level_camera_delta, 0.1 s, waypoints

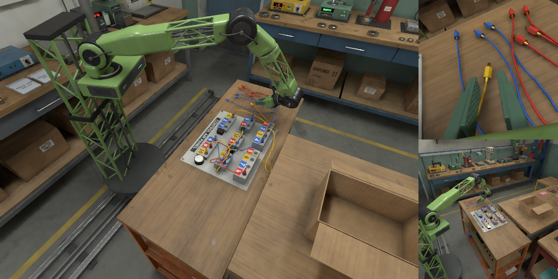R 293 840 1106, -60 55 57, 69 0 72, 26. Base. Camera 883, 0 73 68, 100 0 0

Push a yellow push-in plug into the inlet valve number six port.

R474520520498531499500 B500500501
